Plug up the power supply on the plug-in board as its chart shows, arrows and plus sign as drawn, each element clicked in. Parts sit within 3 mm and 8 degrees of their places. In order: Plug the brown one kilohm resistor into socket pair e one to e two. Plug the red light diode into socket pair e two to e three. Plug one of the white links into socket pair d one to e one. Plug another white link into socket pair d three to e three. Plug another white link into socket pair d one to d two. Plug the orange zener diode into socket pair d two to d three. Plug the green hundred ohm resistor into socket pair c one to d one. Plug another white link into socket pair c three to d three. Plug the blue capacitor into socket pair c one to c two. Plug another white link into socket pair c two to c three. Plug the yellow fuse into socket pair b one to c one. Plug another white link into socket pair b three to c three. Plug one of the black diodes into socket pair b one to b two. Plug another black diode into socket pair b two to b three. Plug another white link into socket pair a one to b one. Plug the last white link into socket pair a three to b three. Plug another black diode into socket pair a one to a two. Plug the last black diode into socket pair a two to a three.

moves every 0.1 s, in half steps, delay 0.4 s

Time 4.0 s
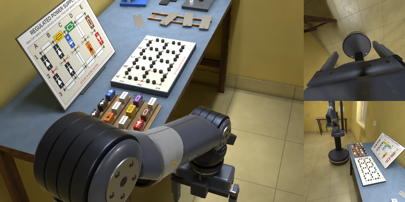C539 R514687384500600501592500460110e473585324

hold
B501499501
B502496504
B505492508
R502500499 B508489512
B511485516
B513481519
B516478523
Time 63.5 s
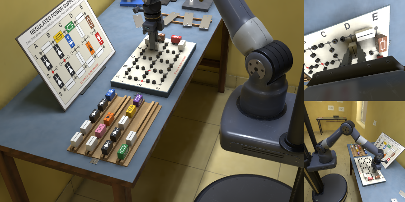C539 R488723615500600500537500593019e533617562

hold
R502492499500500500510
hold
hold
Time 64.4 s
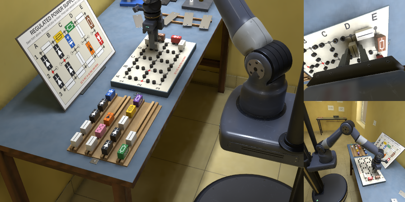C539 R488722615500600500537500593029e533617561

R493444474500510500500
R487458455500518500500
R479476436500524500500
R473488421500532500500
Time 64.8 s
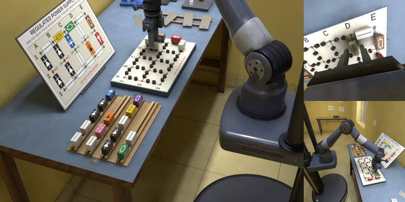C539 R488719615500600500537500593036e534615560

R470496412500536500500
R469498410500536500500
R468500408500536500500
R468498408500538500500
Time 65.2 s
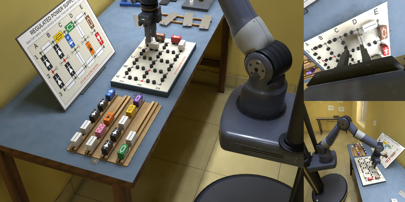C539 R485710608500600500546500589036e535609553

R470498407500538500500
R470498407501538502500
R468500408499538503500
R469498410498538501500
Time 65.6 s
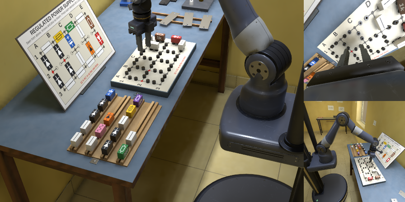C539 R478709587500600500570500572036e533604543

R469500410500536500500
R469500410500536500500
R469498410498538501500
R469498410498538501500
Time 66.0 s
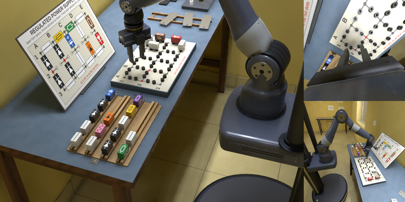C539 R471709567500600501587500549036e531601533

R469498410500536500500
R469500410500536500500
R470500412499538503500
R470498412499538503500
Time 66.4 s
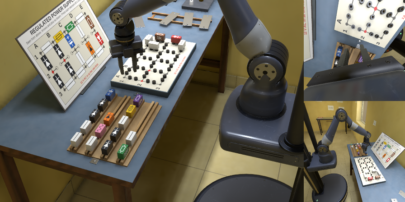C539 R464709547500600500597500523036e528600524

R470502412500536500500
R470512412500536500500
R472524424498532501500
R481536444498524501500
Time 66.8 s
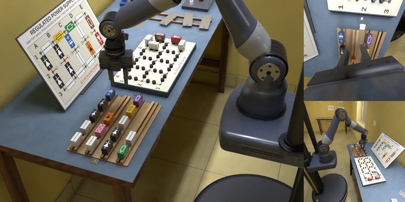C539 R457709527500600500600500496036e525601516

R489538467498514501500
R496532484
R502520495500502500500
hold
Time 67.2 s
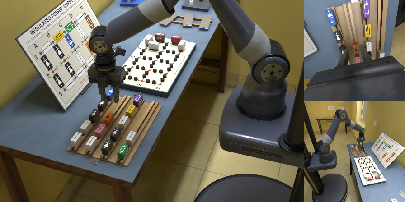C539 R450712508500600500595500470036e520605508

hold
hold
hold
hold
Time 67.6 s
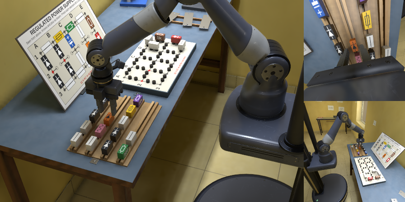C539 R449719503500600500593500464036e515608506

R502498504
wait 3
R503516501
R503534501501500502492
R503540501
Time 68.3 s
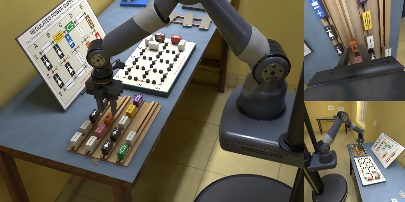C539 R449719504500600500593500464036e515608506

R503536501
R504522503
R501506502498500501500
R501498502
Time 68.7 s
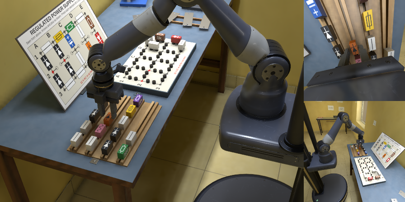C539 R449724504500600501593500463028e514610506

R503498501500500500482
hold
hold
hold
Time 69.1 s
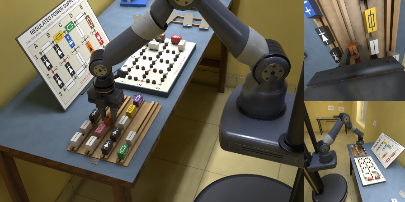C539 R449728504500600500593500463028e512612506

hold
R503488501
R503474501
R504450503
